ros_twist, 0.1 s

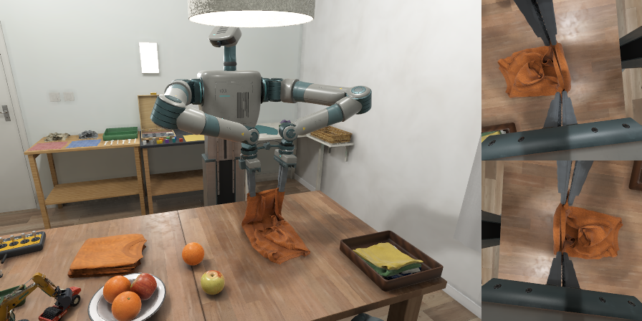R 424 -4 176, 0 8 -100, 100 0 0, 4. L 417 135 177, 0 -8 -100, -100 0 0, 4. Base. Camera 1522 -394 712, -91 28 -32, 29 96 0

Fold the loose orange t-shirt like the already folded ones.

right_twist: {linear: {x: -0.005, y: -0.001, z: 0.003}, angular: {x: 0.00, y: 0.00, z: 0.00}}
right_gripper: {position: 0.000}
left_twist: {linear: {x: -0.005, y: 0.000, z: 0.003}, angular: {x: 0.00, y: 0.00, z: 0.00}}
left_gripper: {position: 0.006}
cmd_vel: {linear: {x: 0.114, y: -0.005}, angular: {z: -0.01}}
